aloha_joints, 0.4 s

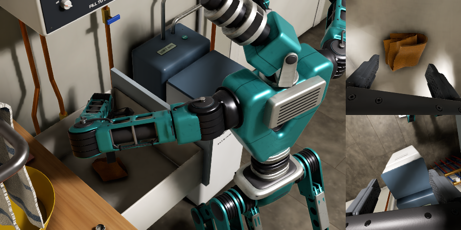R joints 103 52 -84 117 -75 101 -113, 380 -195 1018, 0 0 -100, 0 100 0, 94. L joints 73 66 -101 99 79 -67 111, 404 354 738, -3 1 -100, -96 27 3, 90. Torso joints 150. Camera -669 788 2041, 59 -38 -71, -54 -84 0
[1.275, 1.146, -1.763, 1.728, 1.374, -1.169, 1.937, 0.95, 1.799, 0.902, -1.466, 2.035, -1.314, 1.758, -1.977, 1.00, 0.150]

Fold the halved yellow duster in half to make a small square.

[1.189, 0.963, -1.767, 1.496, 1.433, -1.238, 1.911, 0.89, 1.798, 0.903, -1.467, 2.036, -1.315, 1.756, -1.977, 1.00, 0.152]
